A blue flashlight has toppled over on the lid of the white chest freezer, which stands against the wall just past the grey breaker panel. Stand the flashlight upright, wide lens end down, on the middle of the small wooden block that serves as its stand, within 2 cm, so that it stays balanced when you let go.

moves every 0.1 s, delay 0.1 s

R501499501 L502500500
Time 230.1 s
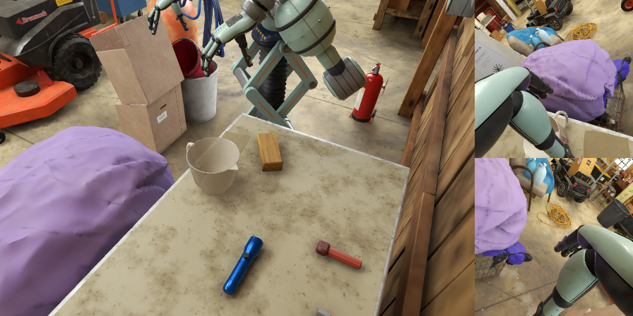C543 R438611538499600499404499474096t515488623i521606624m504606625r487607622e436568622 L493596438500600500596500526096t515512623i521394624m504394625r487393622e574607441

L503498493t500497501i500503501m500504500r500504500
L506497481499501500500t500493501i500507501m500507500r500507500
L509497466496502501500t500490501i500510501m500510500r500510500
L512500454494504501500t500489500i500510500m500511500r500511500
L514504448492506501500t500489500i500510500m500511500r500511500
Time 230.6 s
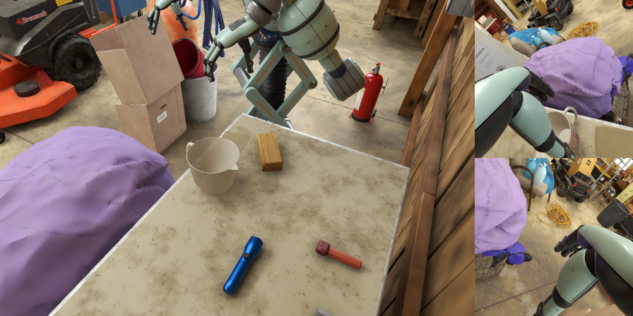C543 R438611538500600499403499474096t515488623i521606624m504606625r487607622e436568623 L495596428499600497597502524085t515503624i521403626m504402625r488402622e575608441

L514508448490507501500t500489500i500510500m500511500r500511500
L514512450488509501500t500489500i500511500m500511500r500511500e503501501
L514516451485511502500t500494500i500504500m500505500r500505500e504502502
L514519453484511502500t500496500i500504500m500505500r500505500
L514522454484511502500t500499500i500501500m500501500r500503500
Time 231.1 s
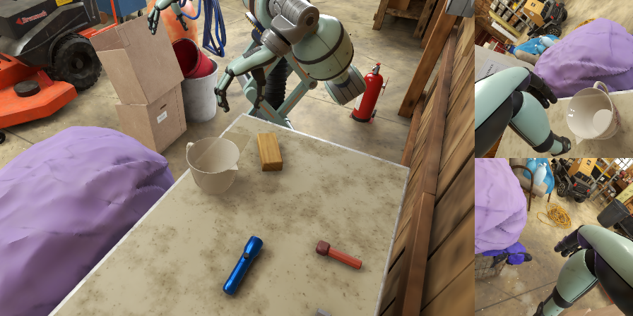C543 R438611538500600499403499474096t515488623i521606624m504606625r487607622e436568623 L501602399495597476599507507057t515489624i521417626m504417625r488416622e577612443

R502500500 L513526455484511502500t500488499i500508499m500504499
L512529456485510502500t500499500i500501500m500502500
L512531457487509501500t500495500i500503500m500502500
L511533458490507501500t500504500i500498500
L509536460492505501500t500502500
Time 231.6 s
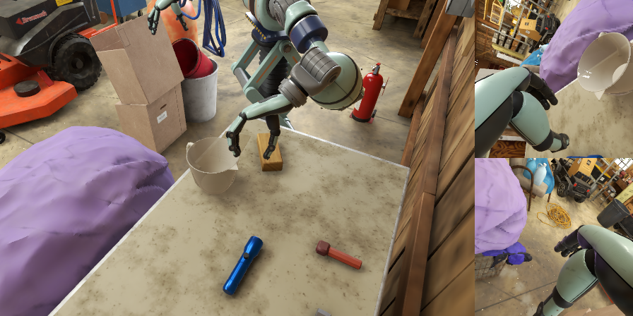C543 R438611538500600499403499474096t515488623i521606624m504606625r487607622e436568623 L507618374486588455599509486048t515484624i521421625m504420625r488419622e578619446

L508538462494504500500i500499500e492492494
L506539464495503500500
L505537469
L503533475
L502526482499500500500
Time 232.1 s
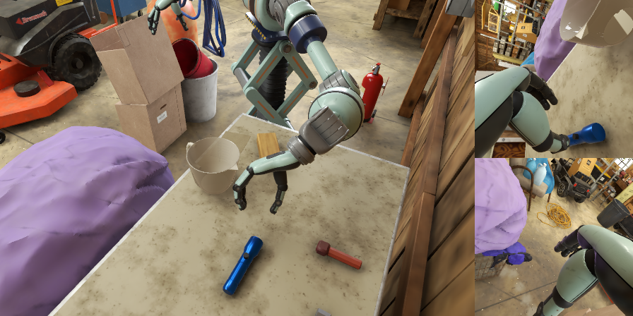C543 R438611538500600499403499474096t515488623i521606624m504606625r487607622e436568623 L510639355482584449598509480051t515486624i521420625m504420625r488419622e574618444

L501516490
hold
L501499502
hold
hold
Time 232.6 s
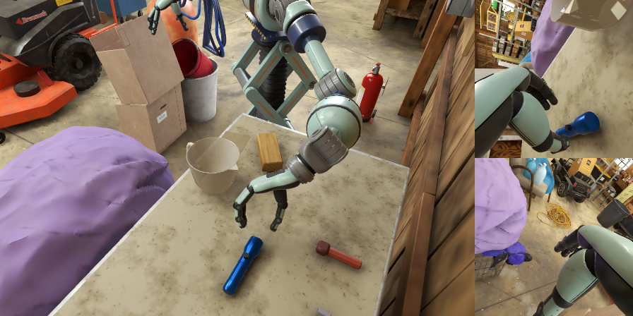C543 R438611538500600499403499474096t515488623i521606624m504606625r487607622e436568623 L510645350482584448598508480051t515486624i521420625m504420625r488419622e570616442

hold
hold
L502499504
hold
L501499503
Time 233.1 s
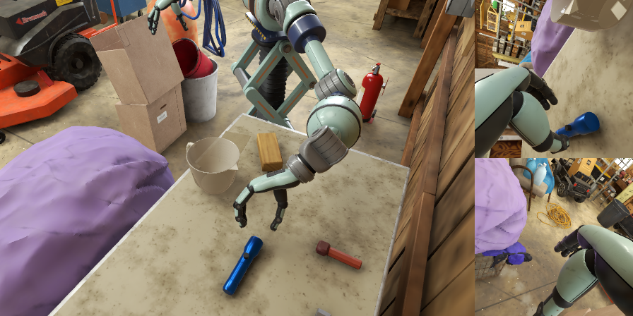C543 R438611538500600499403499474096t515488623i521606624m504606625r487607622e436568623 L510644351482584448598508480051t515486624i521420625m504420625r488419622e571616443

hold
hold
L500509500
L500520498500501500500
L499527497
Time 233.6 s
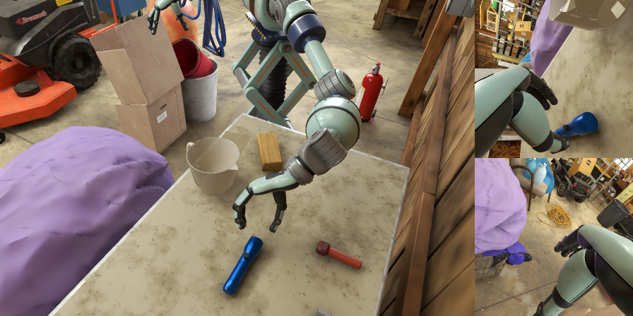C543 R438611538500600499403499474096t515488623i521606624m504606625r487607622e436568622 L509647350482584448598508480051t515486624i521420625m504420625r488419622e570617443

L499528497500501500500
L499525498
L500520498
L501514499
L501509501
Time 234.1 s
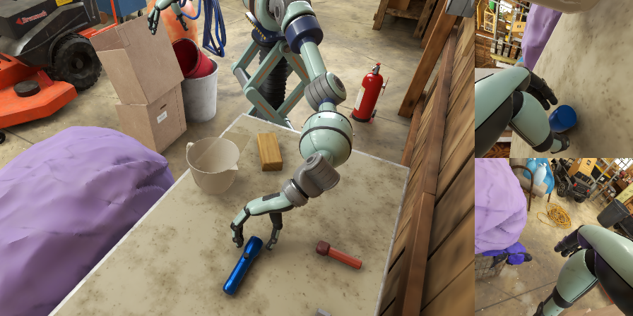C543 R438611538500600499403499474096t515488623i521606624m504606625r487607622e436568623 L508661347482584449597508479051t515486624i521420625m504420625r488419622e564618442

hold
L502501503
hold
hold
L501501503500501501500
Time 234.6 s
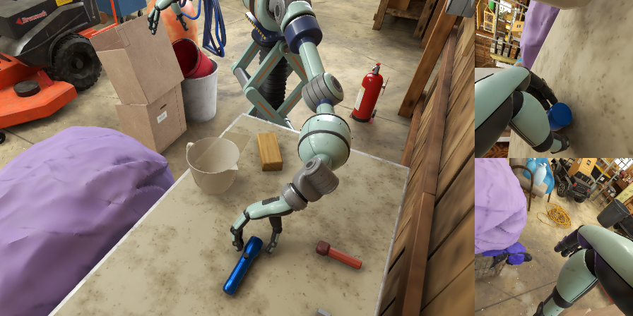C543 R438611538500600499403499474096t515488623i521606624m504606625r487607622e436568623 L508662347482584449597508479051t515486624i521420625m504420625r488419622e562618441

L501502503
hold
hold
hold
Lt500496500i500503500m500503500r500504500
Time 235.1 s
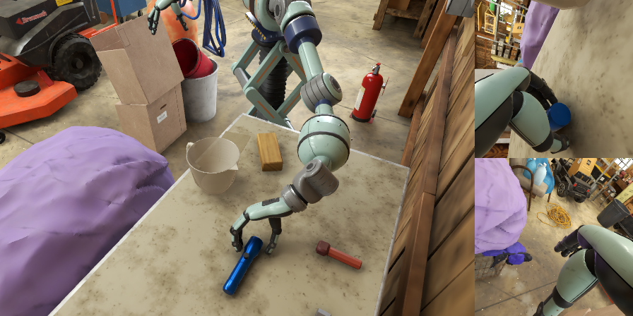C543 R438611538500600499403499474096t515488623i521606624m504606625r487607622e436568623 L507663347480584449597509478051t515486624i521420625m504420625r488419622e561618441

Lt500493500i500507500m500507500r500507500
Lt500490500i500510500m500510500r500510500
Lt500489500i500511500m500511500r500511500
Lt500499500i500499500m500499500r500503500
Lt501495499i500500499m500499499
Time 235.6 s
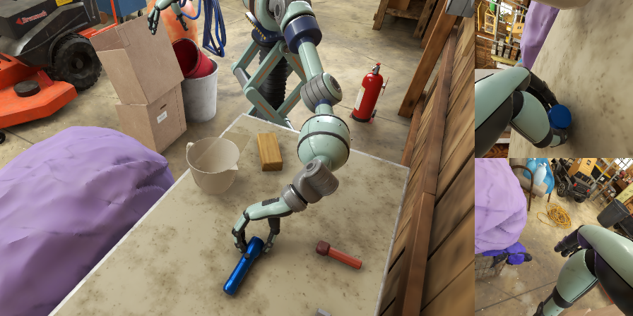C543 R438611538500600499403499474096t515488623i521606624m504606625r487607622e436568623 L507663347480584449597509478032t515477625i521431625m504428626r488431622e561618441

L502500503t501488496i500503498m500501498
Lt501484495i500507498m500504498
L503499506t501484496i500509499m500508499
L505499511t500489498r500504500
L509499518500499501500t500493499i499507499
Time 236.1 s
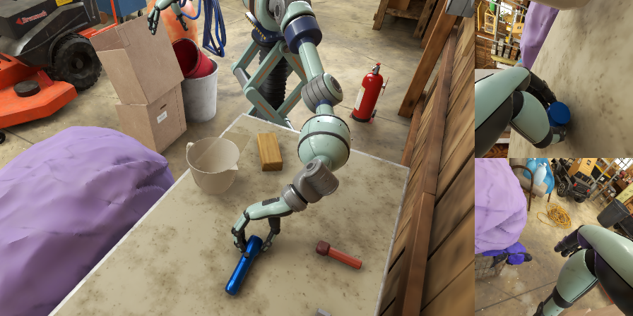C543 R438611538500600499403499474096t515488623i521606624m504606625r487607622e436568623 L508663348481584449597509478030t516473623i521430625m504426625r488429622e561619441

L514499524500497501500
L518499529500495501500t500491498i500505499m501506498e530526521
L520499534500493500500t500489498e531527527
L522499538500490500500t500487497i500506499
L523498539500487501500t500485496i499507498m500507498
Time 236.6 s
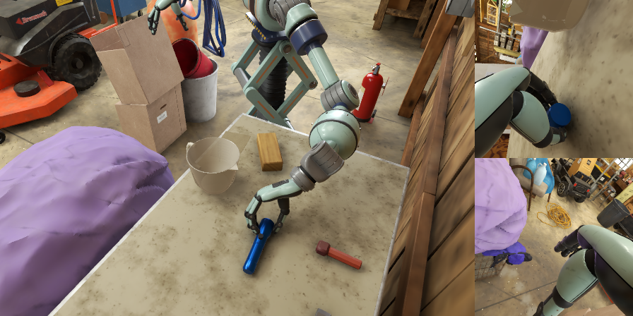C543 R438611538500600499403499474096t515488623i521606624m504606625r487607622e436568623 L517663361486583447599509487030t516475624i521431625m504428625r488433622e579631453

L524499540500485501500t500484496i499508498
L525499542500485500500t500482495i499510497m500509497r500501500
L526499542501487501500i500510498r500502500
L524500537501491501500
L520501530500495500500
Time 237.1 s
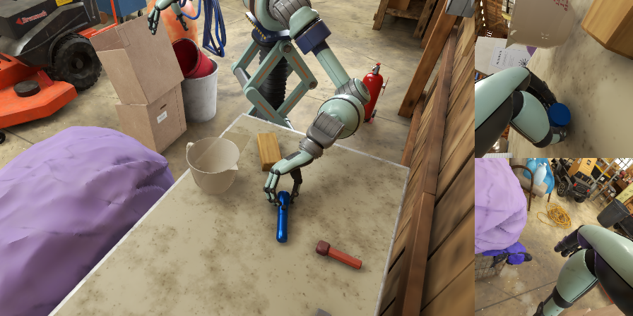C543 R438611538500600499403499474096t515488623i521606624m504606625r487607622e436568622 L531662383499583445599510513029t515474624i521431625m504428625r488434622e598642475

L514500521500498500500
L510500514501499500500
L506500508
L503500503r500503499
hold
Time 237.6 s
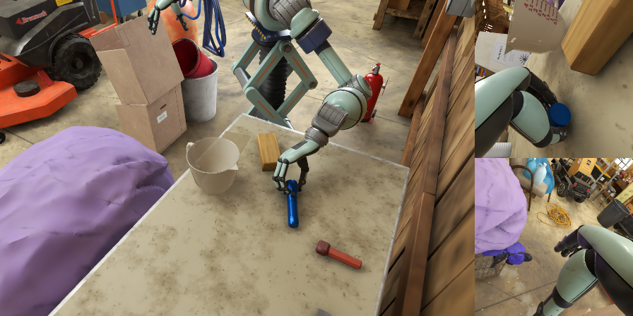C543 R438611538500600499403499474096t515488623i521606624m504606625r487607622e436568622 L536663391501584445598509517029t515474624i521432625m504428625r488435622e604645485

hold
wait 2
L502500499
L503500499
hold
hold
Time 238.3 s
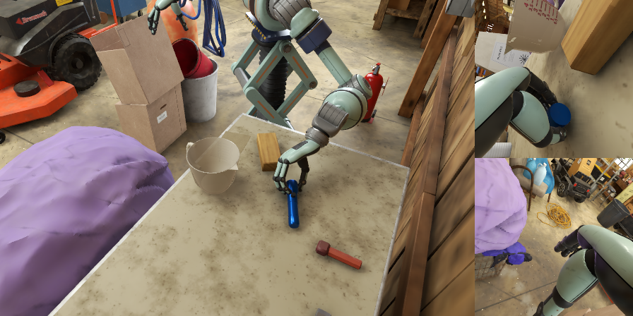C543 R438611538500600499403499474096t515488623i521606624m504606625r487607622e436568623 L536663391501584445598509517029t515474624i521432625m504428625r487435621e604644485

hold
Lt500490498i499505499m500505499r500501500
Lt500499500i500501500m500501500r500501500
Lt500501500i500499500m500499500r500499500
L501501500
Lt500501500i500499500m500499500r500498500
Li500499500m500499500r500498500
Lt500504500i500496500m500495500r500495500
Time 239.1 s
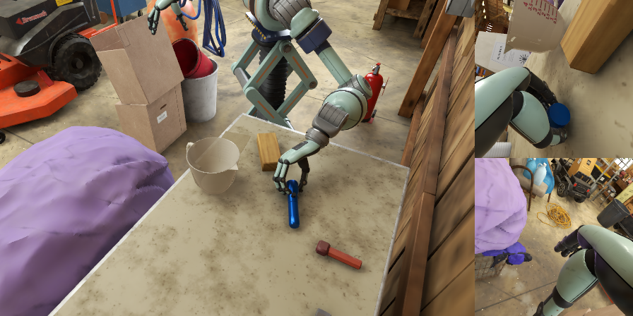C543 R438611538500600499403499474096t515488623i521606624m504606625r487607622e436568623 L537663391501584445598509517033t515476624i521430625m504426625r487434622e604645485

Lt500508500i500492500m500493500r500489500
Lm500495500r500489500
Li500495500m500498500r500492500
Lm500501500
Lt500501500
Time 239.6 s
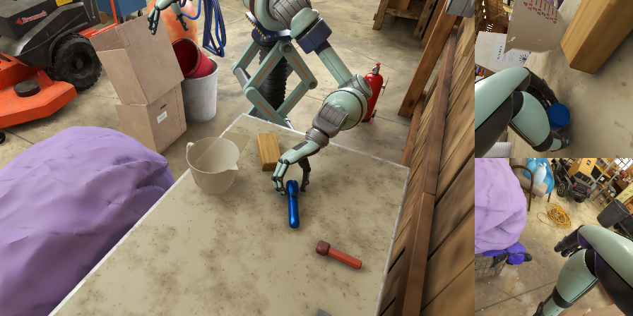C543 R438611538500600499403499474096t515488623i521606624m504606625r487607622e436568623 L537663391501584445598509517048t515484624i521422625m504420626r487422622e604645485

L501498498501500500500
L501496493504502500500
L501495488509504499500
L501496487513505498500
L501496488516506498500
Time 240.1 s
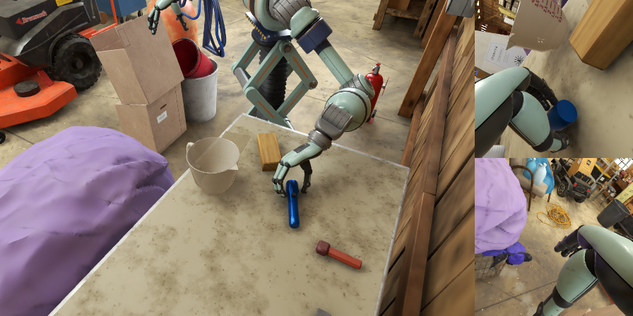C543 R438611538500600499403499474096t515488623i521606624m504606625r487607622e436568623 L536662388500588453599507514048t515485624i521421625m504421626r487421622e603641480

L501496489517507499500
L501497489518507498500
L501498490518507498500
L500499490518507498500
L500500489518507498500
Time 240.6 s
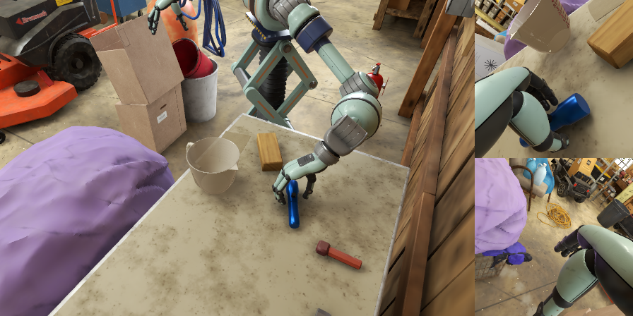C543 R438611538500600499403499474096t515488623i521606624m504606625r487607622e436568623 L536661383499599484600502502048t515485624i521421625m504421626r487421622e596630462

L500500489517507498500
L500501489515507498500
L499503490513506499500
L500504491510504499500
L504500492506501499500
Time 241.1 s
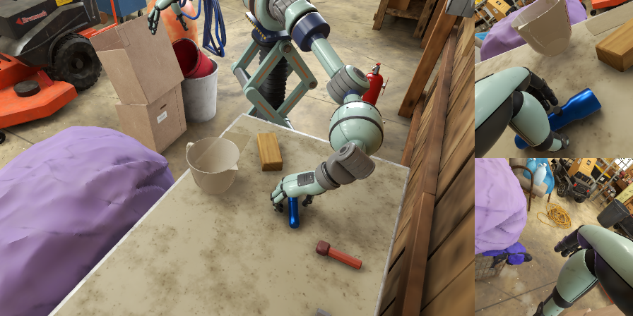C543 R438611538500600499403499474096t515488623i521606624m504606625r487607622e436568623 L535663378501599513599501489048t515485624i521421625m504421626r487421622e580615445

hold
L504498501
hold
hold
hold
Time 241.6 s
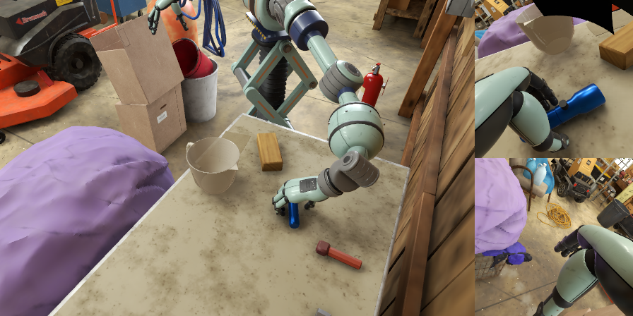C543 R438611538499600499403499474096t515488623i521606624m504606625r487607622e436568623 L536662376501599516599500489048t515485624i521421625m504421626r487421622e573609441

hold
L501499504
L501499504
hold
hold
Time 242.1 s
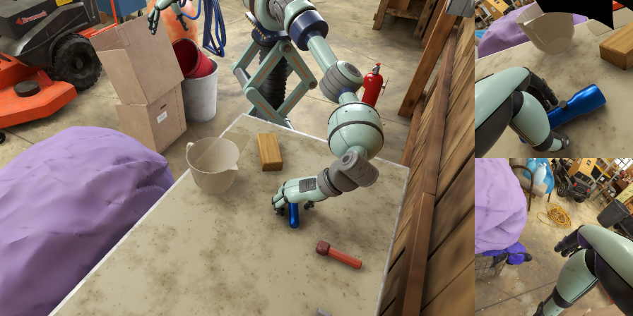C543 R438611538500600499403499474096t515488623i521606624m504606625r487607622e436568623 L535662376502599516599500489048t515485624i521421625m504421626r487421622e573610441

Lt500499500i500501500m500502500r500501500
Lt500495500i500505500m500505500r500505500
Lt500492500i500508500m500509500r500508500
Lt500489500i500511500m500510500r500511500
Lt500490500i500511500m500511500r500511500
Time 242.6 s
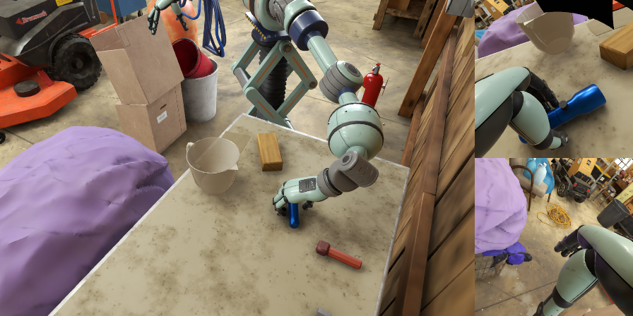C543 R438611538500600499403499474096t515488623i521606624m504606625r487607622e436568623 L535663376502599516599500489037t515479624i521427625m504428626r487427622e573610441

Lt500490500m500506500r500505500
Lt500497500i500499500m500506500r500505500
Li500502499m500501499r500506500
Lt501492497i499507498m501503498
Lt501484494i499511497m501505497r501503499
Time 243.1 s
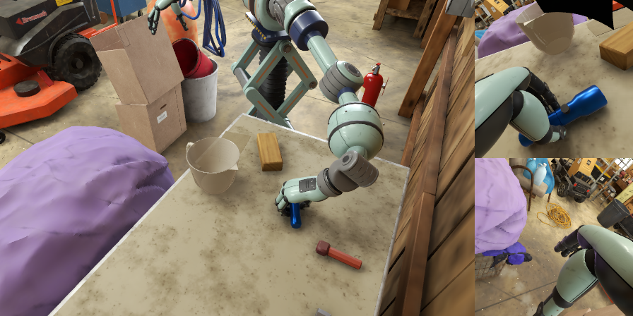C543 R438611538500600499403499474096t515488623i521606624m504606625r487607622e436568623 L535662376502599516599500489022t515473625i521435625m504436626r487437622e573610441

Lt501481493i499510497r501503499
L501495504t501481494i500510497m500505499
L500489505
L499481508498501501500i500511497
L498473512497502502500
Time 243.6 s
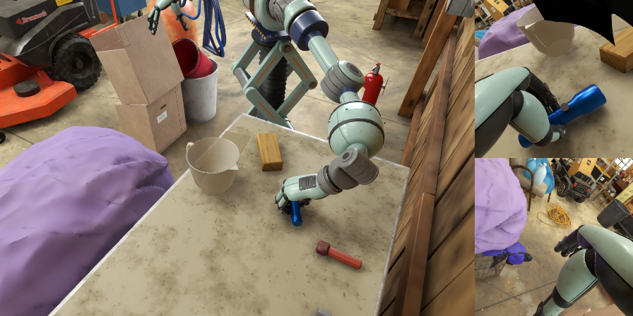C543 R438611538500600499403499474096t515488623i521606624m504606625r487607622e436568623 L535660377502599516599500489019t516471624i521436625m504437625r488438622e574610442

L498469518494503503500
L497469524490505506500e524517516
L497472526487506507500e523519518
L497475525486507508500e518518517
L498479523485508509500
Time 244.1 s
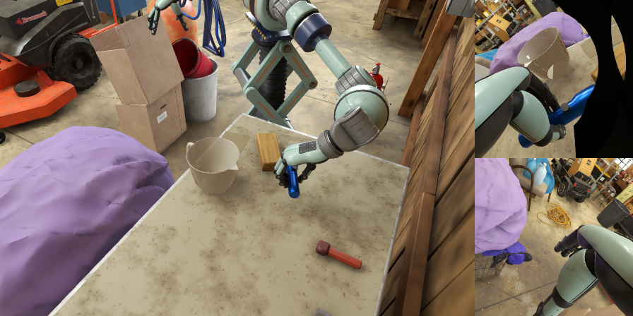C543 R438611538500600499403499474096t515488623i521606624m504606625r487607622e436568622 L533645386494600498598506481019t516471624i521436625m504437625r488438622e588618450

L498484522485508509500
L498487520485508509500
L499488519485508509500
L500489518485508509500
L500490517485508509500
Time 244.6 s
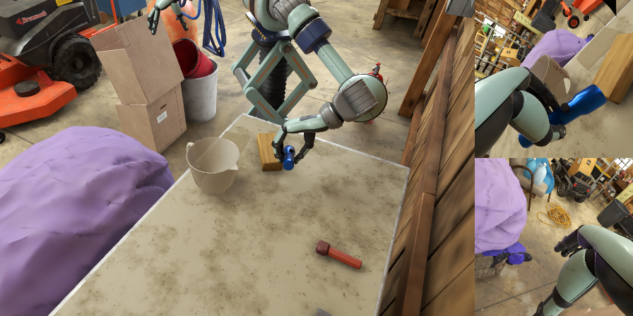C543 R438611538500600499403499474096t515488623i521606624m504606625r487607622e436568622 L531637396476593471593513464019t516471624i521436625m504437625r488438622e595630462

L500491516485508509500
L500492516485508509500
L500493516485507509500
L500494516484507508500t499482495r500503499
L500494516484507508500
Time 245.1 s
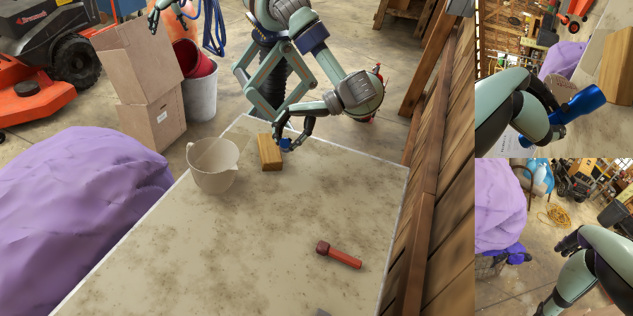C543 R438611538500600499403499474096t515488623i521606624m504606625r487607622e436568622 L530632404457576451584514448019t516471624i521436625m504437625r488438622e596641472

L500494516485508509500
L500495516485508509500
L500495516485508509500
L499496517484508509500
L499496517484507508500
